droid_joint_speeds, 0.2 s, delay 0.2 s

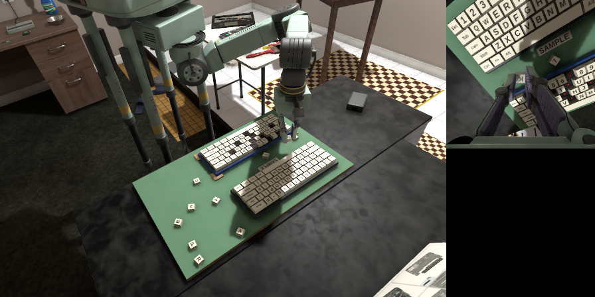R joints -51 106 74 110 69 98 -16, 658 -56 76, 0 0 -100, -73 -68 0, 16. Torso joints 589. Base. Camera 949 -620 635, -51 51 -69, 77 63 -10

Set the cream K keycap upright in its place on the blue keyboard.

[0.04, 0.04, -0.07, 0.26, -0.09, -0.05, 1.59, 0.91, 0.000, 0.000, 0.000, 0.00]
